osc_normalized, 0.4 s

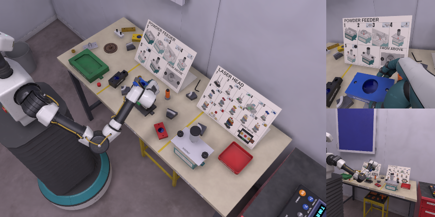R 532 -321 220, -1 68 -73, 100 1 -1, 50, tips 15 14 124, 24 79 125, 6 79 125, -10 43 56, -22 42 51. Base. Camera -75 -1106 1503, 38 40 -84, 72 -69 0

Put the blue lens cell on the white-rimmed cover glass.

[-0.001, 0.001, -0.108, 0.000, 0.000, 0.000, 0.27, 0.000, 0.000, 0.000, 0.000, 0.000, 0.000, 0.000, 0.000, 0.000, 0.000, 0.000, 0.000, 0.000, 0.000, 0.000, 0.000, 0.000, 0.000]
